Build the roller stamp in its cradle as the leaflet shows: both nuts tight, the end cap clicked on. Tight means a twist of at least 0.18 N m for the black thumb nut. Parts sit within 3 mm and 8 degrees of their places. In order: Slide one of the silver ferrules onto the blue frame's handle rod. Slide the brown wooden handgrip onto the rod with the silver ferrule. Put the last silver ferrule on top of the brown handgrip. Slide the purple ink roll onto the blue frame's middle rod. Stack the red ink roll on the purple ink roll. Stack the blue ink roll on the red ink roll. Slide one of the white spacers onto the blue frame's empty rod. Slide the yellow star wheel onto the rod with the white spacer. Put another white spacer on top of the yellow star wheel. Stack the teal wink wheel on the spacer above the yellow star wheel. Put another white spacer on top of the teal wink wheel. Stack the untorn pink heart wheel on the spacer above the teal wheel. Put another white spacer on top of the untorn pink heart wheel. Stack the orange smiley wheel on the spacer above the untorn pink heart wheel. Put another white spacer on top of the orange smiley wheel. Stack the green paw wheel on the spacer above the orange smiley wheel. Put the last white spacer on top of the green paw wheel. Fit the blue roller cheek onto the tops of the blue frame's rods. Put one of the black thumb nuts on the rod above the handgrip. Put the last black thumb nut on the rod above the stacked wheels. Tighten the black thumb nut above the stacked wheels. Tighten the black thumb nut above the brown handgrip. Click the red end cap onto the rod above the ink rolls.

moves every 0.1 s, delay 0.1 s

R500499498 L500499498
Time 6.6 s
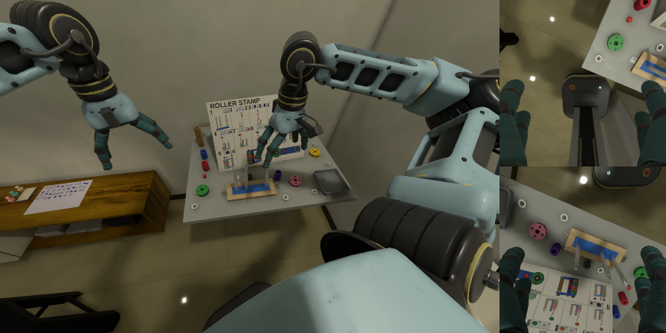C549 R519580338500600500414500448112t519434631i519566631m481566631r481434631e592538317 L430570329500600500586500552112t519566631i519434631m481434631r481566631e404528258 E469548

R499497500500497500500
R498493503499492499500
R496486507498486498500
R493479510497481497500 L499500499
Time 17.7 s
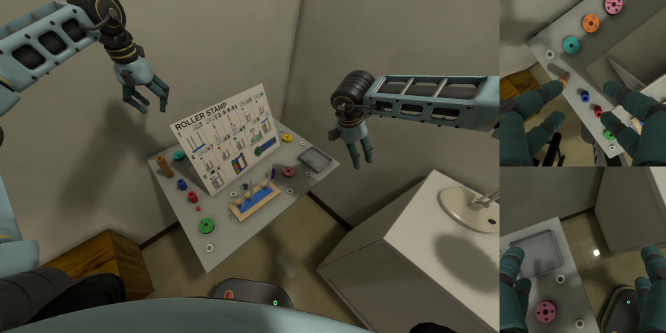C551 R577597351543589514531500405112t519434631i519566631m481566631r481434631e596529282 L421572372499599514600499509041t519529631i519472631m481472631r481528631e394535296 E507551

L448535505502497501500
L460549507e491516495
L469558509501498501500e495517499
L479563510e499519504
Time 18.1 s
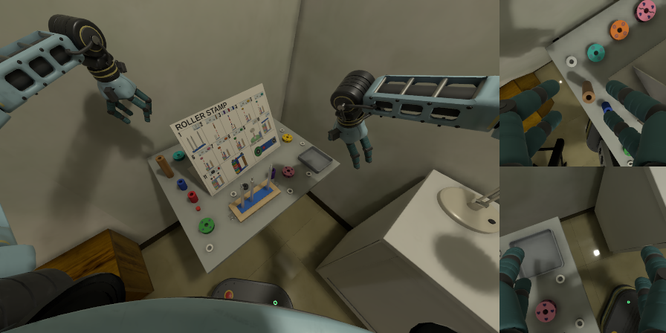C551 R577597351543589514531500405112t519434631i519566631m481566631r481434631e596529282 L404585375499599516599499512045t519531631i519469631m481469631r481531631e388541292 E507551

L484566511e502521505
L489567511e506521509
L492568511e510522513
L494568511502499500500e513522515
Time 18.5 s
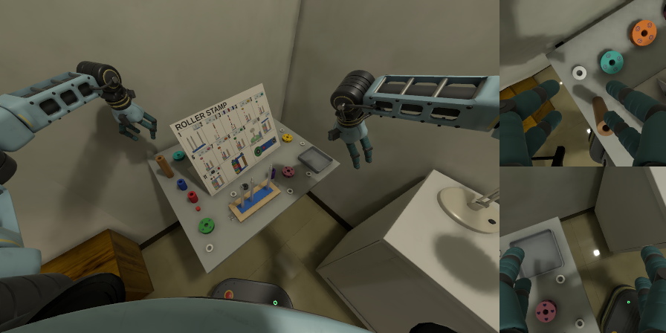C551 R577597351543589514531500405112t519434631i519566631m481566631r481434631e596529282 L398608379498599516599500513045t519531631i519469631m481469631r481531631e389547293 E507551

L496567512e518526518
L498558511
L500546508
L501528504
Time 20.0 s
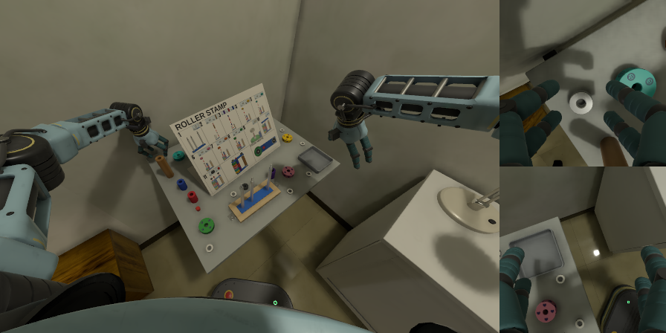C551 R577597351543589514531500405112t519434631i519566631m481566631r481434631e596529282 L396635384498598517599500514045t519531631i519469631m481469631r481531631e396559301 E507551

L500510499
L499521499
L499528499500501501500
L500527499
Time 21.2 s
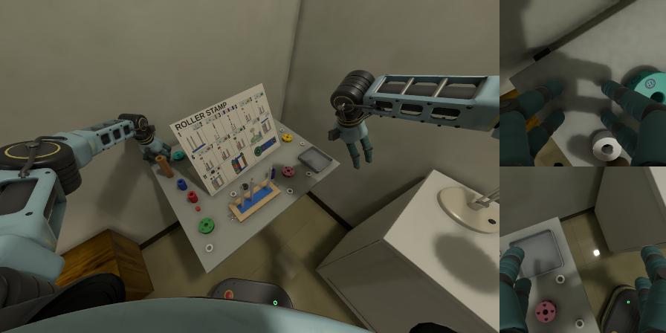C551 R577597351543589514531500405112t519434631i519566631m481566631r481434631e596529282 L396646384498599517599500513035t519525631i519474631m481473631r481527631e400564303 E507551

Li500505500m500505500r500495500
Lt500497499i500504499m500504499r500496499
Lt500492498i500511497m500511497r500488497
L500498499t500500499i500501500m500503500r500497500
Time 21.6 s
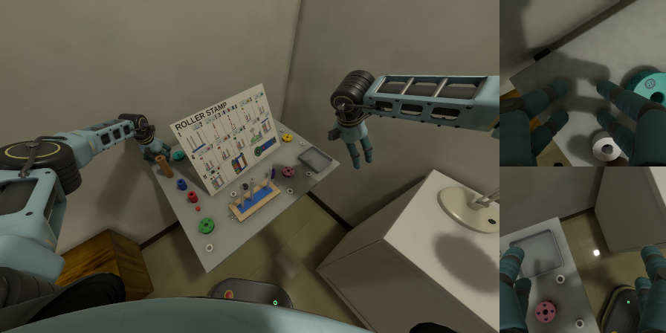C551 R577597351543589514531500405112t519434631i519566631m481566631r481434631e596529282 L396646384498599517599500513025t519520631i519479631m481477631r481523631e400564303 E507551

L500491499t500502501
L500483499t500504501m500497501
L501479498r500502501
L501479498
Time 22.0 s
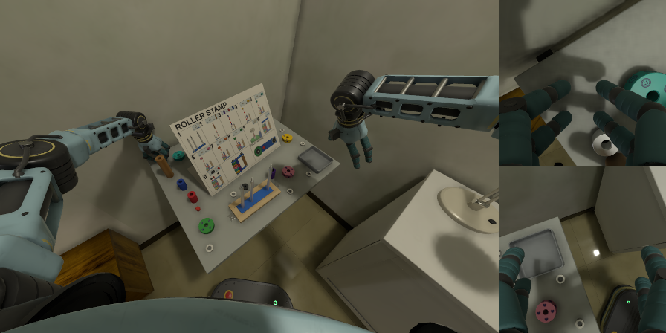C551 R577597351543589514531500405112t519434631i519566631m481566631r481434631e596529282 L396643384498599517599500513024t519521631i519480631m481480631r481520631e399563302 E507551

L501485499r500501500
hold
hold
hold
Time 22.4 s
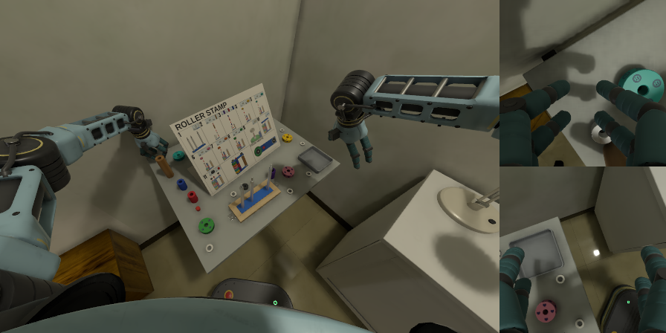C551 R577597351543589514531500405112t519434631i519566631m481566631r481434631e596529282 L396638384498599517599500513025t519521631i519480631m481479631r481521631e397561301 E507551

L502498494499495500500t500506500i500493500m500494500r500506500
L503497489497490500500t500510500i500489500m500490500r500510500
L504496486496484499500
L505496486496480499500
L506496487496478499500m500497500
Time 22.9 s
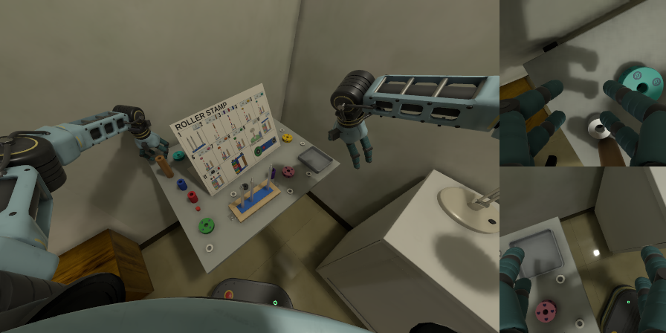C551 R577597351543589514531500405112t519434631i519566631m481566631r481434631e596529282 L396638382497599514597500523041t519529631i519471631m481472631r481528631e396560300 E507551

L507496488496478499500
L507496489496478498500
L508497490496478497500
L507497490495477497500
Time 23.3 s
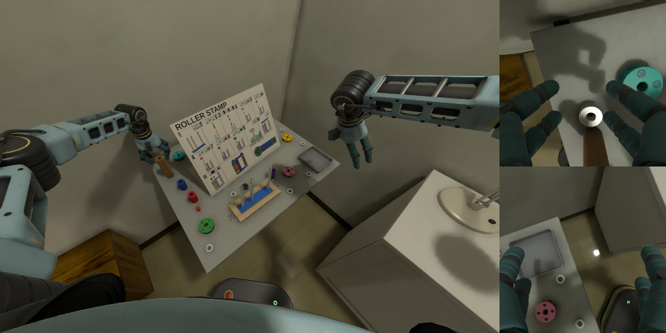C551 R577597351543589514531500405112t519434631i519566631m481566631r481434631e596529282 L398637378495600509588500547046t519531631i519469631m481469631r481531631e395558300 E507551

L507497491495478496500
L507497491495481496500
L506498493496486497500
L504499495498491498500
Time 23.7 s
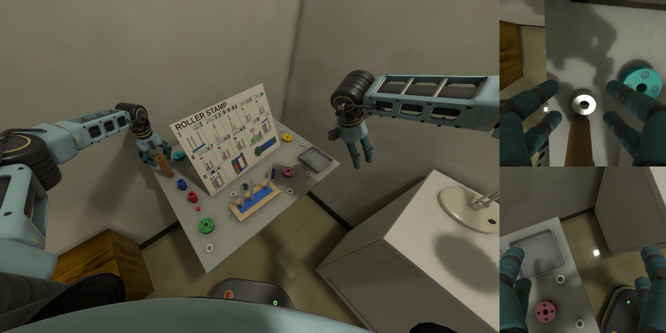C551 R577597351543589514531500405112t519434631i519566631m481566631r481434631e596529282 L401636375498600502573500568046t519531631i519469631m481469631r481531631e395558300 E507551

L502499497499496499500
hold
hold
hold
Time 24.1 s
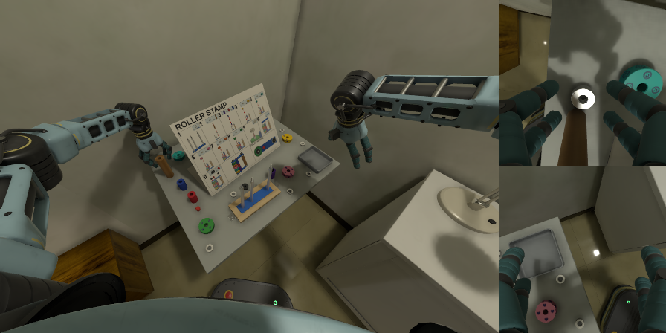C551 R577597351543589514531500405112t519434631i519566631m481566631r481434631e596529282 L401636374500600500567500574046t519531631i519469631m481469631r481531631e396558300 E507551

L500511498
L501522499
L501529499
L500526499
L500517499
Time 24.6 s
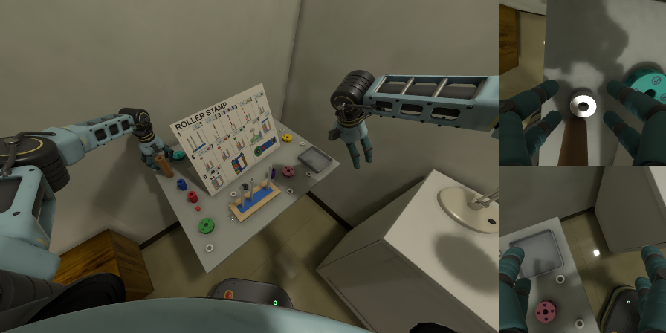C551 R577597351543589514531500405112t519434631i519566631m481566631r481434631e596529282 L401642374500600499567500574046t519531631i519469631m481469631r481531631e397561302 E507551

hold
L501501498
L501499498t500495500i500506500m500506500r500495500
Li500510500m500510500
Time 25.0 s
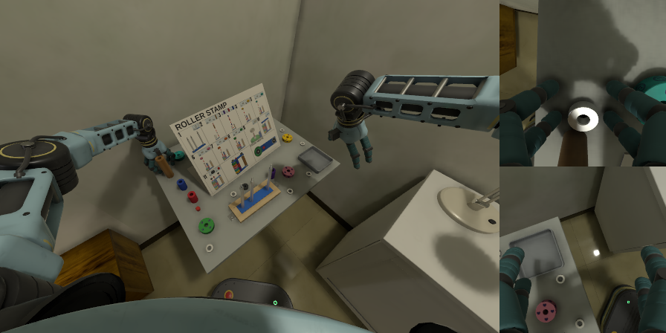C551 R577597351543589514531500405112t519434631i519566631m481566631r481434631e596529282 L401647374500600500567500574046t519531631i519469631m481469631r481531631e399564302 E507551

Lt500495500i500505500m500505500r500495500
Lt500495500i500505500m500505500r500495500
Lt500495500i500504500m500503500r500495500
Lt500499500i500501500m500501500r500499500
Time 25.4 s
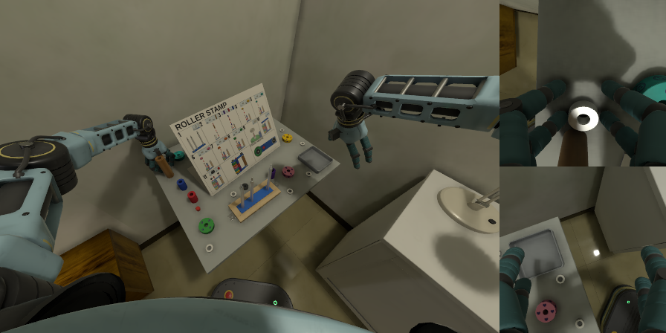C551 R577597351543589514531500405112t519434631i519566631m481566631r481434631e596529282 L401647374500600500567500574033t519525631i519476631m481476631r481526631e399563302 E507551

Lt500489497i500517495m500517495r500483495
Lt500480492i500530486m500531486r500469486
L501498499t500480491i500531484m500532484r500467484
L501491499t500507503i500489504m500499501r500499501
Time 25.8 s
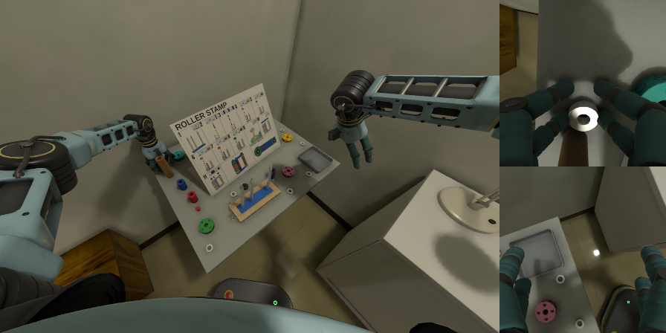C551 R577597351543589514531500405112t519434631i519566631m481566631r481434631e596529282 L401647374500600500567500574008t519514628i519490628m481480631r481522631e399564302 E507551

L501483499r500499501
L500479498i500482507
L500479498r500497500
L500486499e500492500
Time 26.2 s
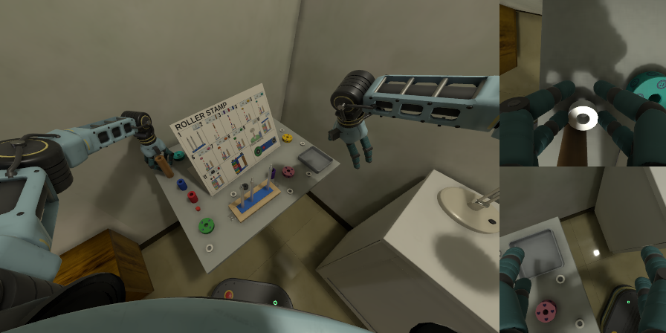C551 R577597351543589514531500405112t519434631i519566631m481566631r481434631e596529282 L401642374500600500567500574021t519519631i519483630m481477632r481523632e397561301 E507551

L501492499m500502499r500496499
hold
Lm500503499
Lr500496499
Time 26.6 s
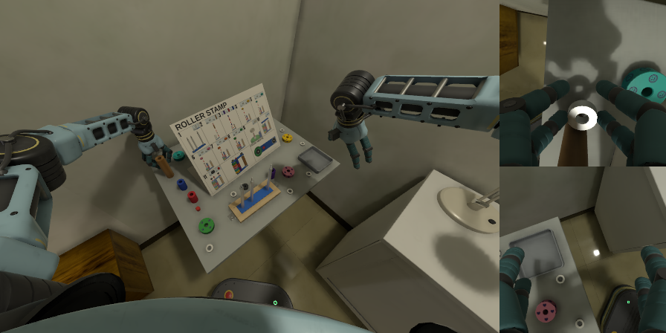C551 R577597351543589514531500405112t519434631i519566631m481566631r481434631e596529282 L401639374500600500567500574025t519521631i519479631m481477632r481522632e396559301 E507551

L499496498m500504499
L494485496
L488470493500501500500
L483454489500503500500m500505499r500496498
L483442486500504500500
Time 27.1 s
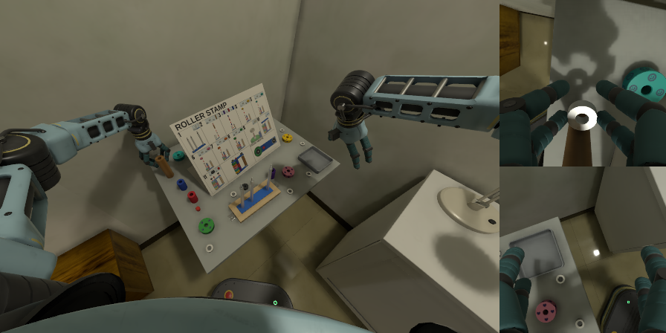C551 R577598351543589514531500405112t519434631i519566631m481566631r481434631e596529282 L400635373500600500568500574025t519521631i519479631m481477631r481522632e394557299 E507551

L487436483500506500500r500495498
L495434480500508500500m500505498
L506435477499511500500m500506498
L517437475499513500500
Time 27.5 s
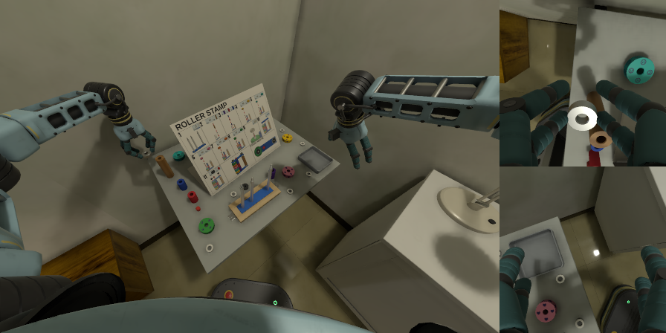C551 R577597351543589514531500405112t519434631i519566631m481566631r481434631e596529282 L395615368500600501572499569025t519521631i519479631m481477631r481522631e387550292 E507551

L528441473499515500500
L537446472499516500500e495484489
L545451471498517500500m500506499r500494499
L550456471498517500500m500507499
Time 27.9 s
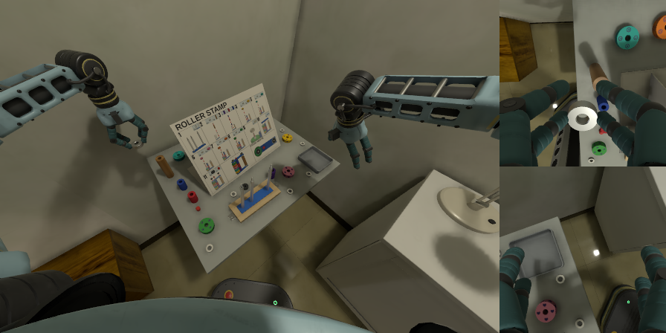C551 R577597351543589514531500405112t519434631i519566631m481566631r481434631e596529282 L402594360500600501583499556025t519521631i519479631m481478631r481522631e382545285 E507551

L555462472498516500500
L559468474499515499500
L564478477499513499500m500507498r500493499
L567486480499511499500
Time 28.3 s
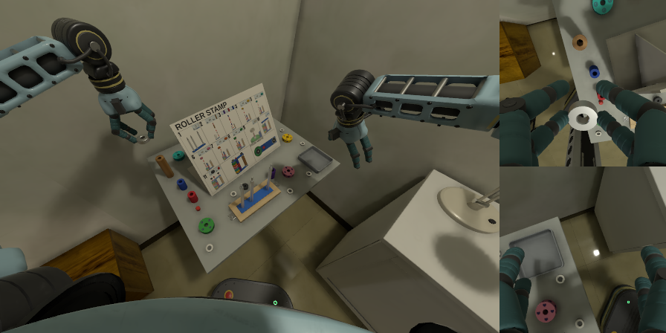C551 R577597351543589514531500405112t519434631i519566631m481566631r481434631e596529282 L420581350499600501592500540025t519521631i519479631m481478631r481522631e383541285 E507551

L570496484499508500500e523486524
L571505488499506499500e528488528
L571512492m500507498r500492498e532490530
L570516494499502499500e537493532
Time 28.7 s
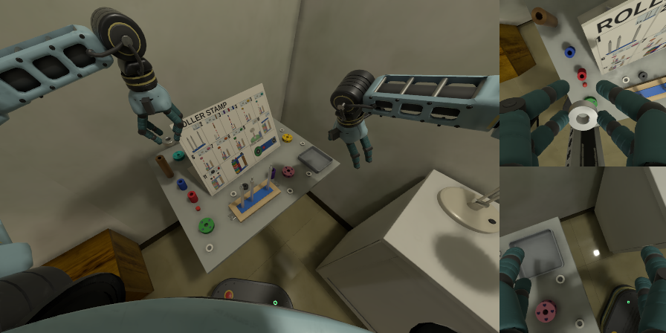C551 R577597351543589514531500405112t519434631i519566631m481566631r481434631e596529282 L443578345499600501596501529025t519521631i519479631m481478631r481522632e390536292 E507551

L570519496e541495532
L569521498r500491497e545497531
L569523499e548500529
L569524499e552502527
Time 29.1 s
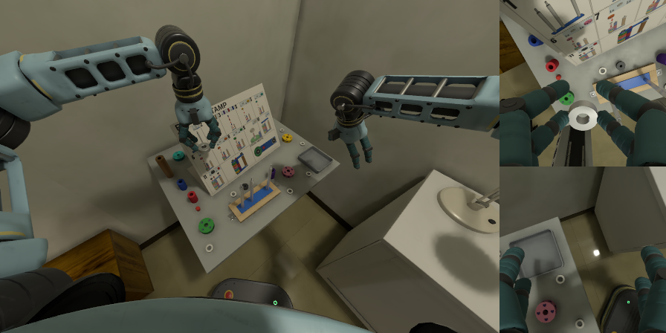C551 R577597351543589514531500405112t519434631i519566631m481566631r481434631e596529282 L467585344499600499596501528025t519521631i519479631m481478631r481522632e403534302 E507551

L568524500
L568524501501499499500m500508497
L568525501
L566524501501498499500m500509497
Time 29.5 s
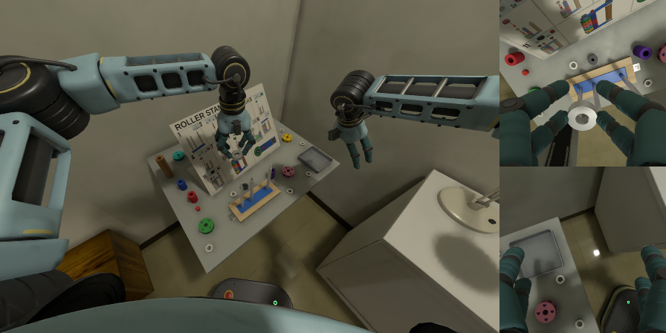C551 R577597351543589514531500405112t519434631i519566631m481566631r481434631e596529282 L489593344499600499596502528025t519521631i519479631m481478631r481521631e421535311 E507551

L558521501
L546517501r500491497
L529511500501499498500m500509498
hold
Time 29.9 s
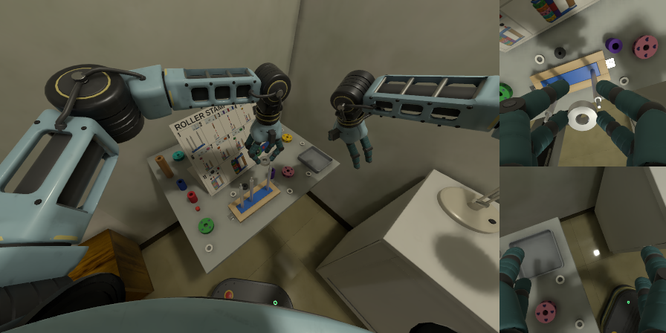C551 R577597351543589514531500405112t519434631i519566631m481566631r481434631e596529282 L509600345498600499595502530025t519521631i519479631m481478631r481521631e440539314 E507551

Lm500510498
hold
hold
hold
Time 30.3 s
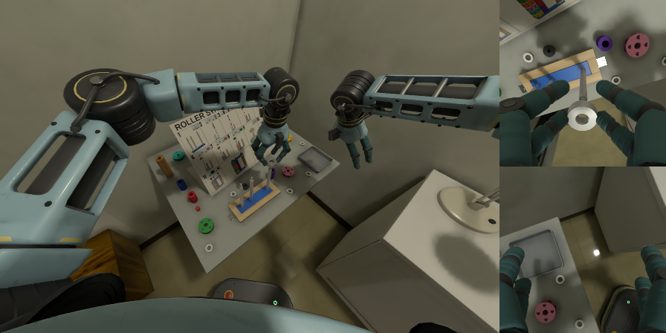C551 R577597351543589514531500405112t519434631i519566631m481566631r481434631e596529282 L513602345500600500595500530025t519521631i519479631m481478631r481521631e443540314 E507551

hold
L498500499
Lm500511497
hold
hold
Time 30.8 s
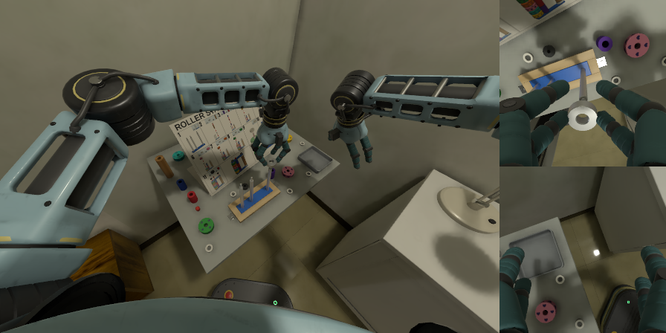C551 R577597351543589514531500405112t519434631i519566631m481566631r481434631e596529282 L513602345500600500595500530025t519521631i519479631m481478631r481522631e443540314 E507551

L499508499r500490497
L499516499
L499522499
L499523500
L499521499502500501500
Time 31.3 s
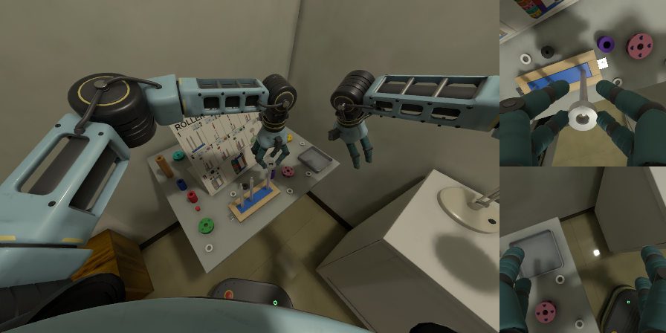C551 R577597351542589514531500405112t519434631i519566631m481566631r481434631e596529282 L513606345500600500595500530025t519521631i519479631m481478631r481522631e443542315 E507551

L499517498505500501500
L500510497510501503500m500511496r500489497
L500504496515500504500
L500499496520500506500
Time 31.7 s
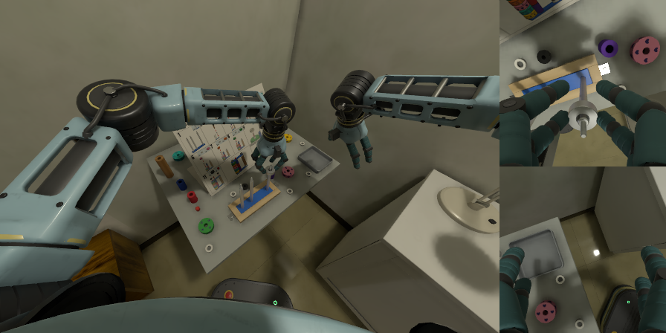C551 R577597351542589514531500405112t519434631i519566631m481566631r481434631e596529282 L513613345498600505595500530025t519521631i519479631m481479631r481522631e443544315 E507551

L500497495522500507500
L500497495523500508500m500511497e515481494
L501498494523500508500r500488497e519482493
L500498494523500508500
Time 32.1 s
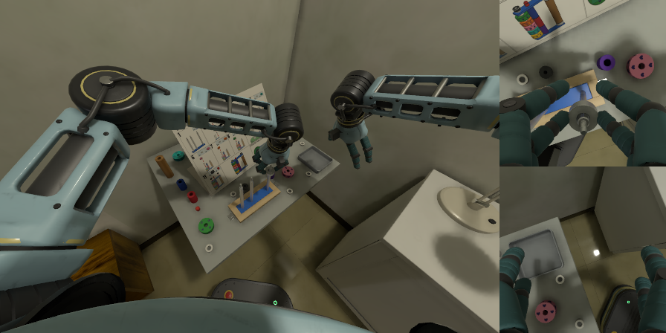C551 R577597351543589514531500405112t519434631i519566631m481566631r481434631e596529282 L513612345491595529595500530025t519521631i519479631m481479631r481522631e446538314 E507551

L501499494523500507500
L500499494523500507500
L501499494523500507500
L501499494523500508500r500487497
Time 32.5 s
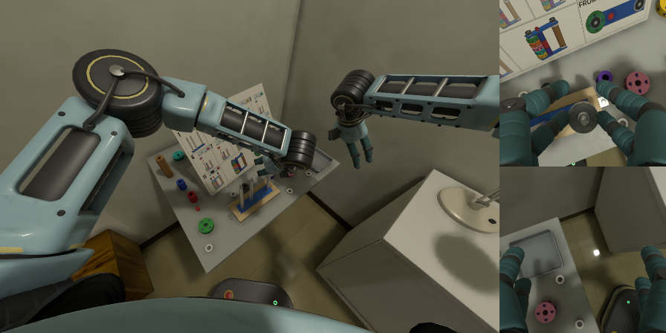C551 R577597351543589514531500405112t519434631i519566631m481566631r481434631e596529282 L513612344483582554595500530025t519521631i519479631m481479631r481522631e453533311 E507551

L501500494523500508500r500487496
L500501495522500507500r500487496e528508492
L500502495520500507500r500487496e522516496
L500508496515500505500e514525501
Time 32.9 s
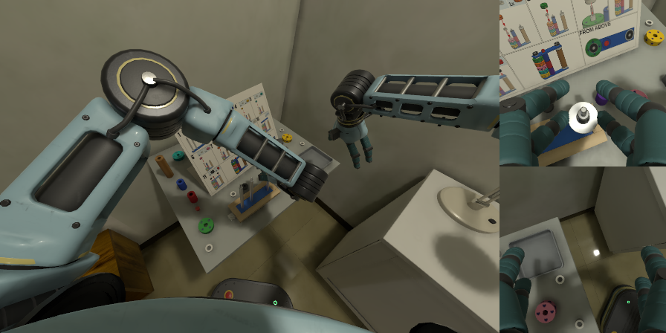C551 R577597351542589514531500405112t519434631i519566631m481566631r481434631e596529282 L514611343476563574595500530025t519521631i519479631m481479631r481522632e464533308 E507551

L500517497509500503500r500487496e508530504
L499530498e504534505
L499541499499500500500e500542506
L498548499497501499500e499544505
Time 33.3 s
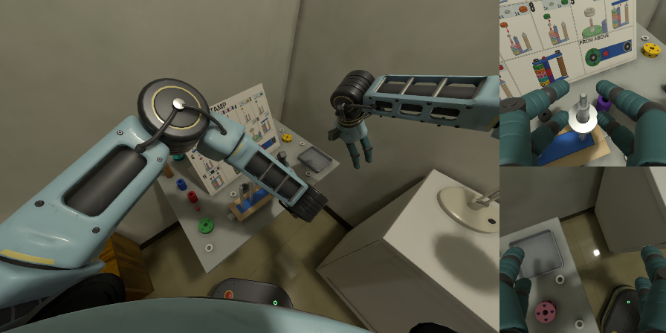C551 R577597351542589514531500405112t519434631i519566631m481566631r481434631e596529282 L514616342474551582595500530025t519521631i519479631m481479631r481522631e468543308 E507551

L498550499497501499500e496546503
L498546499497501499500r500486495e498540500
L498540499497500499500t500506500i500494500m500505498r500492496e496536499
L499526499t500508500i500492500m500501498r500496497
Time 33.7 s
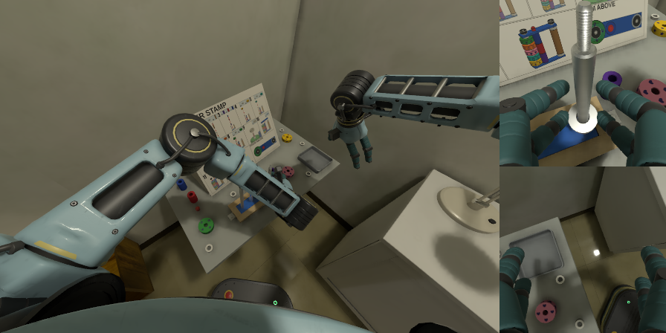C551 R577597351542589514531500405112t519434631i519566631m481566631r481434631e596529282 L514633342474554580595501530025t519521631i519479631m481479631r481522631e467558309 E507551

Lm500500498r500497497
Lm500499499r500498498
Lm500498499r500499498
L498500499m500497500r500501499
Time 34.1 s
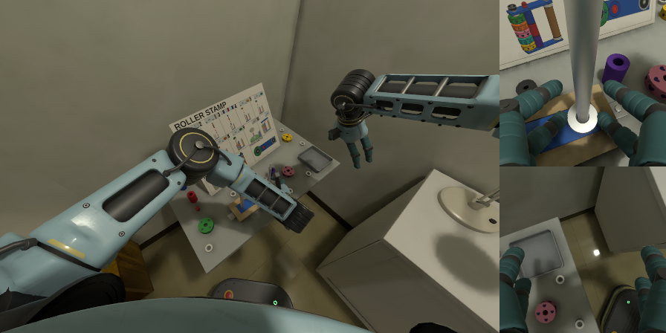C551 R577597351542589514531500405112t519434631i519566631m481566631r481434631e596529282 L514639342474555579595501530040t519528631i519472631m481477630r481522630e467563309 E507551

Lm500497500r500502500
Lm500496501r500503501
Lr500503501
Lm500497501r500504502
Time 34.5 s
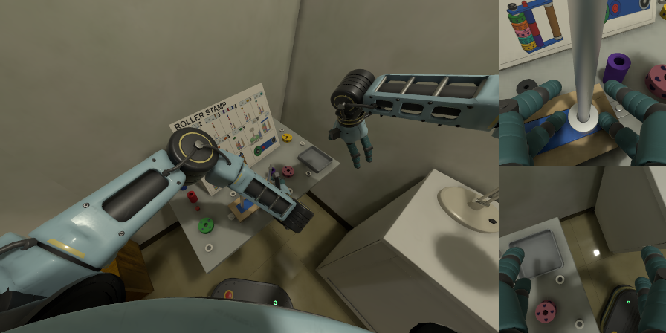C551 R577597351542589514531500405112t519434631i519566631m481566631r481434631e596529282 L514639342475556579595501530041t519529631i519471631m481474630r481524629e467563309 E507551

hold
Lr500503501
L500498498
L502493490
L505486481t500501500i500499500m500499500r500502500
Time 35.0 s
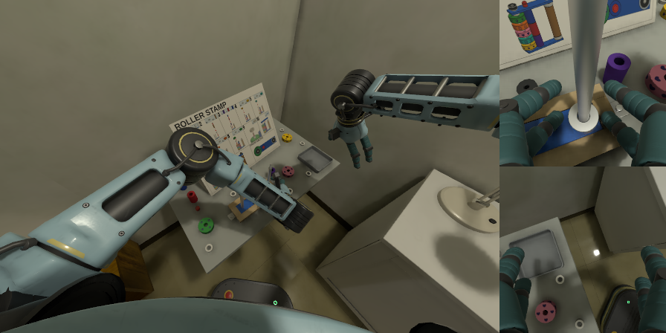C551 R577597351542589514531500405112t519434631i519566631m481566631r481434631e596529282 L514639342475556579595501530041t519529631i519471631m481471631r481528631e467563309 E507551

L507471475500501499500
L507456476499502499500
L505447483499504500500i500499500m500499500
L501445492499504500500
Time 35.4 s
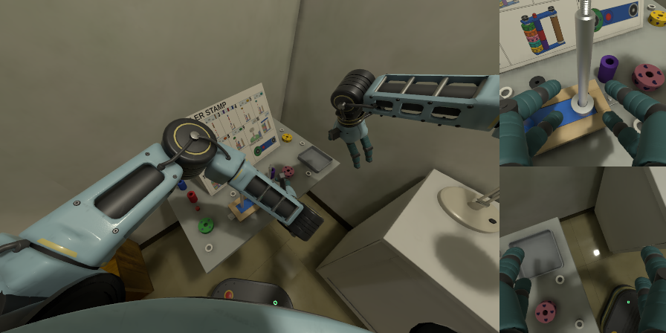C551 R577597351542589514531500405112t519434631i519566631m481566631r481434631e596529282 L516629334477557579596500528043t519529631i519471631m481471631r481530631e467559309 E507551

L498445499499505500500
L495445502498505500500
L493442504498506500500
L490438505497507500500
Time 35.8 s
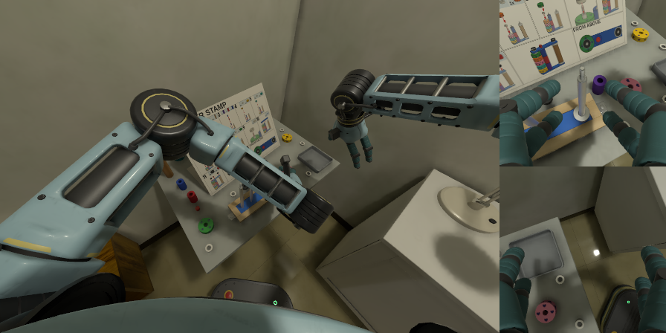C551 R577597351542589514531500405112t519434631i519566631m481566631r481434631e596529282 L516610334482558579598500522043t519529631i519470631m481470631r481530631e462547311 E507551

L485435507497508499500
L480435510496510500500
L472438513495512500500
L464444517494514500500
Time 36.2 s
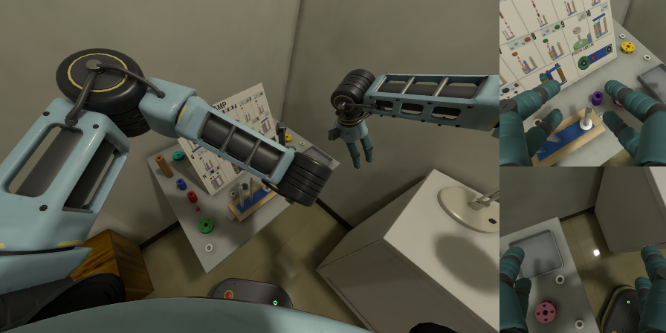C551 R577597351542589514531500405112t519434631i519566631m481566631r481434631e596529282 L512588336491562578599500511043t519529631i519470631m481470631r481530631e448534312 E507551

L454453520494516500500
L447463523494517500500
L441472524495518500500
L438480523495517500500
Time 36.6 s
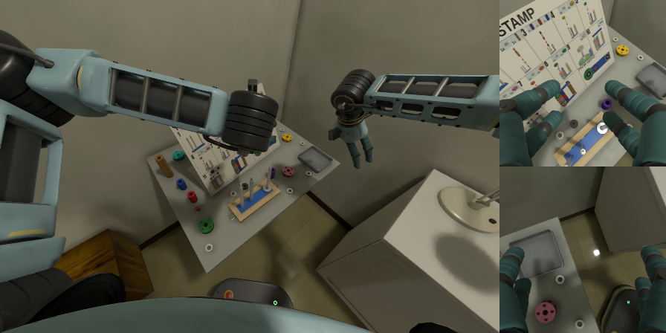C551 R577597351542589514531500405112t519434631i519566631m481566631r481434631e596529282 L497573344506568573600500492043t519529631i519470631m481470631r481530631e422527308 E507551

L435487522496516501500
L434492520498515501500
L434496517500513500500
L433499515501511500500
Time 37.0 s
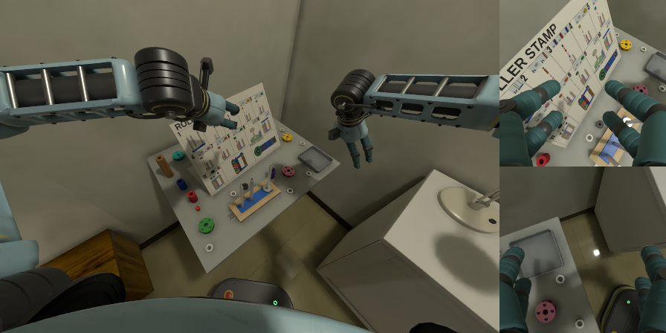C551 R577597351543589514531500405112t519434631i519566631m481566631r481434631e596529282 L475568351520571568596500472043t519529631i519470631m481470631r481530631e394534296 E507551

L432501513503508499500
L432503511504506499500
L432506509506504498500
L432507507506503498500
